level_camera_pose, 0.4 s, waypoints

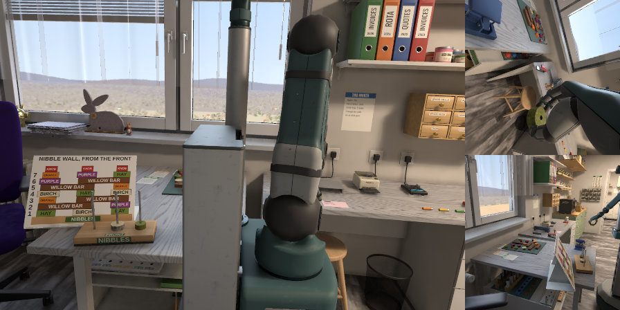R 303 361 972, 43 90 7, -16 0 99, 34, tips 14 22 124, 24 70 125, 6 71 125. Base. Camera 1341, 1 23 97, 100 -4 0
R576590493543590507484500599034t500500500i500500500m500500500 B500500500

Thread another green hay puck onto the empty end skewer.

R576590493543590507484500599019t501510498i500496499m500495498 B499500497
